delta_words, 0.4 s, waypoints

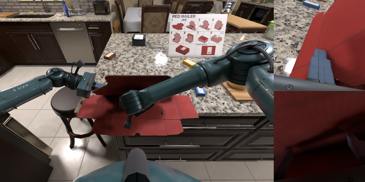R -9 414 372, 2 73 68, -100 0 3, 100. L -120 347 381, 94 35 4, 4 1 -100, 0. Base. Head 0 43. Camera 1347, 0 68 73, 100 0 0

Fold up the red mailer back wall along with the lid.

R down 14 near 2 tipnear 2 open 1 L right 3 down 7 away 33 tipnear 1 ccw 2 tipleft 4 B500500500
